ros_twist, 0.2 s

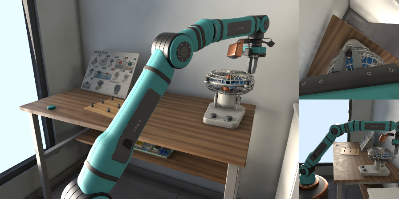R 697 -641 218, 0 -1 -100, -89 -45 1, 17. Base. Camera -497 -293 441, 94 14 -32, 14 -99 0

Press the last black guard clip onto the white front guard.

twist: {linear: {x: -0.002, y: -0.003, z: -0.055}, angular: {x: 0.00, y: 0.00, z: 0.00}}
gripper: {position: 0.000}
cmd_vel: {linear: {x: 0.000, y: 0.000}, angular: {z: 0.00}}
